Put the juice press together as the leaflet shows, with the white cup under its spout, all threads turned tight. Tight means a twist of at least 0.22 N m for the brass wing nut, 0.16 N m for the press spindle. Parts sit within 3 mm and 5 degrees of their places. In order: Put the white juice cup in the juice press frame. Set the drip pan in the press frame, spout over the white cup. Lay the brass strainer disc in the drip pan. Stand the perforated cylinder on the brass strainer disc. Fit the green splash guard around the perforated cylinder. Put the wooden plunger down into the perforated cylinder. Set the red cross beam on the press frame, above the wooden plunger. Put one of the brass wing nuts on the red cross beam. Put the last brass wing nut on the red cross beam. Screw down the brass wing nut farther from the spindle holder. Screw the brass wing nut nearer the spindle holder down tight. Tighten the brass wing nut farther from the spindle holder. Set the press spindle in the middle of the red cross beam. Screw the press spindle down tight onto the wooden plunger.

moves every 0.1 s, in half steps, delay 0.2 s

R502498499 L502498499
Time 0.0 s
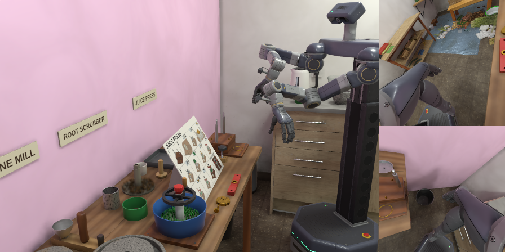C518 R600621735493597477451517585096t515488623i521606624m504606625r487607622l472604602e622555799 L602639633489599504458491590096t515512623i521394624m504394625r487393622l472396602e660609696

hold
L502494494499500502500
L501488488499500504500
L501480482498498508500e496504486
L500472477497498510500e494508478
L500464471497498512500e492508475
L499456466496500513500e492508471
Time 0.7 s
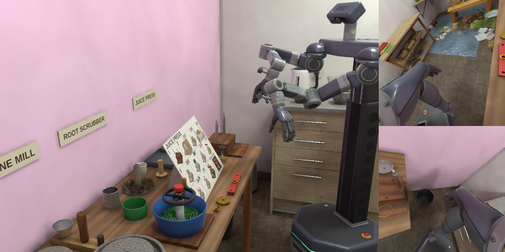C518 R600620735493597477451517585096t515488623i521606624m504606625r487607622l472604602e622555799 L601635629484599502458491590096t515512623i521394624m504394625r487393622l472396602e660610693

L498448464494500515500e493508467
L498442464491500518500e494510463
L500436465490502520500e492512460
L501430467490506520500e493512457
L502424471488510522500e495512451
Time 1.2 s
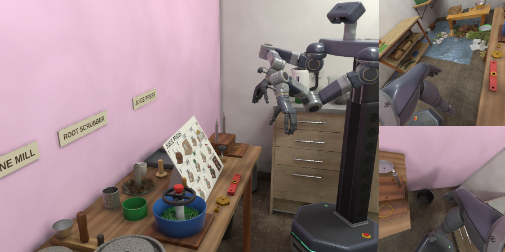C518 R600621735493597477451517585096t515488623i521606624m504606625r487607622l472604602e622555799 L599620620469595496459491591096t515512623i521394624m504394625r487393622l472396602e658613684

L503422476486512521500e498514448
L502422484484516520500e499514444
L504422493482520520500e502514442
L506426502480522519500e506514440
L507430506479524517500e510514434
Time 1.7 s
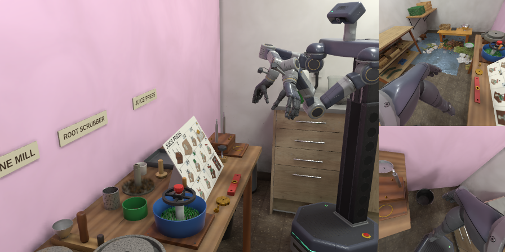C518 R600621735493597477451517585096t515488623i521606624m504606625r487607622l472604602e622555799 L598599614451586489473497596096t515512623i521394624m504394625r487393622l472396602e658617670

L506438508477524514500e514512429
L509446507477524514500e518512422
L511456499477522514500e526512414
L513468491480518513500e533510410
L514480485485516510500e541508412
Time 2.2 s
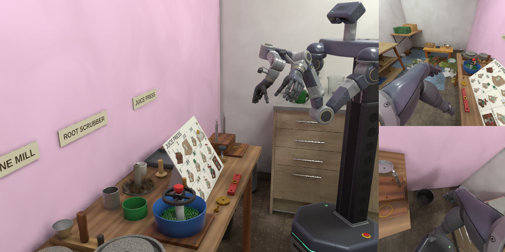C518 R600621735493597477451517585096t515488623i521606624m504606625r487607622l472604602e622555799 L599583616436575484494516598096t515512623i521394624m504394625r487393622l472396602e662620650

L517492484487514509500e548506418
L519504484490514506500e553506423
L520516487493512502500e557506429
L522526489496512499500e561504436
L524534494501514496500e566502444
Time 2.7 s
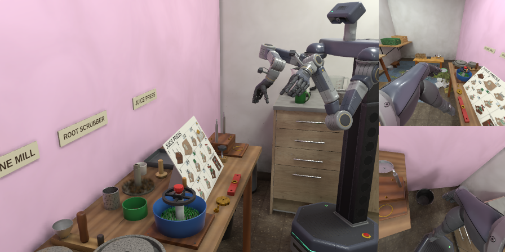C518 R600620735493597477451517585096t515488623i521606624m504606625r487607622l472604602e622555799 L603582612430569484505528596096t515512623i521394624m504394625r487393622l472396602e675622628

L527542499504514495500e568502450
L531550502504512493500e568502457
L532554505507510491500e566502464
L533554509509510490500e562500472
L534554512511510489500e558500477
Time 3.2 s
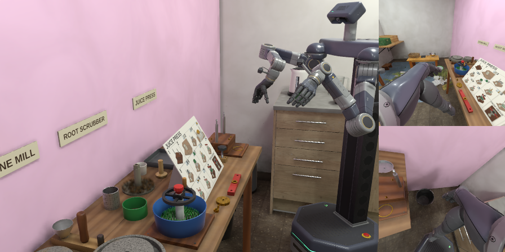C518 R600620735493597477451517585096t515488623i521606624m504606625r487607622l472604602e622555799 L610595612432573494517524595096t515512623i521394624m504394625r487393622l472396602e694623615

L534552512513508489500e555500482
L534550514513506489500e551498487
L533546515513506489500e546498490
L531540515513506491500e541500493
L527534514510504493500e535500495
